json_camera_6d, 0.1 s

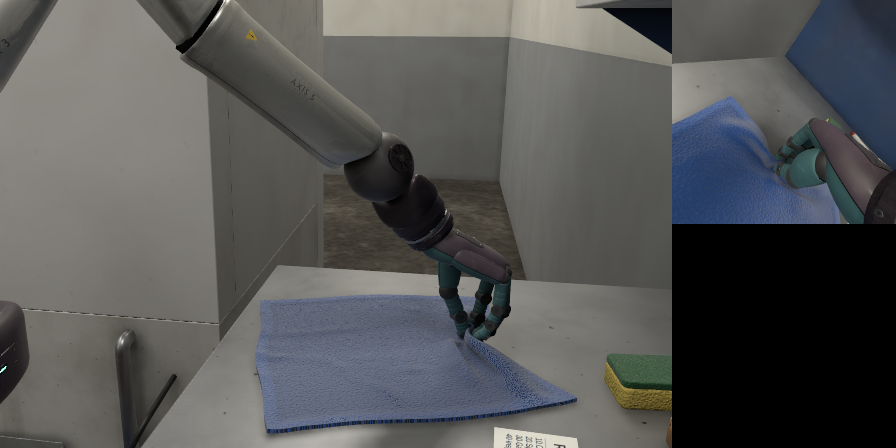R 165 124 823, 3 96 29, 99 -7 10, 0, tips 15 38 125, 22 53 126, 3 51 125, -13 47 121, -28 49 110. Camera 375, 0 -96 -28
{"arm": {"position": [0.165, 0.124, 0.823], "rotation": [-0.113, -0.284, 0.952, 0.993, -0.066, 0.098], "gripper": 0.000, "thumb": [0.015, 0.038, 0.125], "index": [0.022, 0.053, 0.126], "middle": [0.003, 0.051, 0.125], "ring": [-0.013, 0.047, 0.121], "little": [-0.028, 0.049, 0.110]}}

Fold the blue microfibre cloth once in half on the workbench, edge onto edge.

{"arm": {"position": [0.154, 0.098, 0.815], "rotation": [-0.113, -0.281, 0.953, 0.984, -0.165, 0.068], "gripper": 0.000, "thumb": [0.020, 0.078, 0.102], "index": [0.018, 0.027, 0.114], "middle": [0.005, 0.041, 0.120], "ring": [-0.012, 0.046, 0.121], "little": [-0.028, 0.050, 0.110]}}
